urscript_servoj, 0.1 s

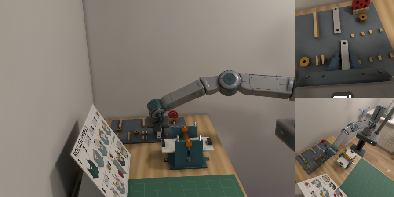R joints 26 80 42 41 101 -82 114, 719 -283 24, -14 -55 -82, -97 23 1, 32. Torso joints 520. Base. Camera 941 1141 753, -11 -93 -35, -99 13 -4
servoj([0.4557, 1.4049, 0.7381, 0.7117, 1.7671, -1.4296, 1.9830])
rq_move(181)
set_torso([0.520])
set_base([0.000, 0.000, 0.0000])

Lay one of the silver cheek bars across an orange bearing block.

servoj([0.4630, 1.3971, 0.7405, 0.7285, 1.7673, -1.4217, 1.9933])
rq_move(232)
